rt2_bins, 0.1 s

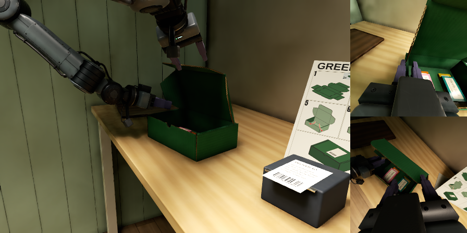R 368 -119 273, 61 43 -66, 76 -54 35, 61. L 394 85 106, 95 7 -31, 7 -100 0, 19. Base. Camera -12 -736 322, 46 85 -28, 88 -48 0

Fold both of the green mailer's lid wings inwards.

0 129 116 127 139 125 118 90 122 128 131 128 128 128 202 128 128 128
